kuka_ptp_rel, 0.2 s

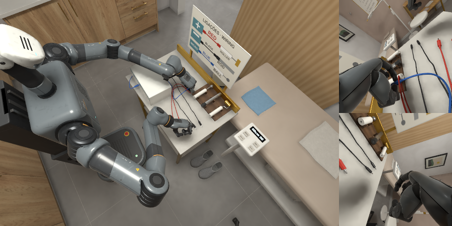R joints 60 75 -96 131 15 -94 87, 495 -296 925, 3 -58 -81, 98 -16 15, 10, tips 17 28 108, 26 65 109, 6 44 75, -13 40 66. L joints 57 28 -61 76 60 -45 -13, 677 -35 889, 21 3 -98, -42 91 -7, 0, tips 15 -34 107, 25 -55 109, 6 -45 63, -14 -42 56. Torso joints 681. Base. Camera 293 -487 1827, 19 35 -92, 88 -47 0

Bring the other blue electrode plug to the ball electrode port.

R: PTP_REL {A1 0.02, A2 -0.05, A3 0.00, A4 0.03, A5 0.01, A6 -0.10, A7 0.01}
R: GRIP(10.1)
L: PTP_REL {A1 -0.16, A2 -2.43, A3 -0.99, A4 -2.53, A5 0.10, A6 1.45, A7 -1.56}
L: SET_thumb({thumb_x 0.9, thumb_y -1.0, thumb_z -1.0})
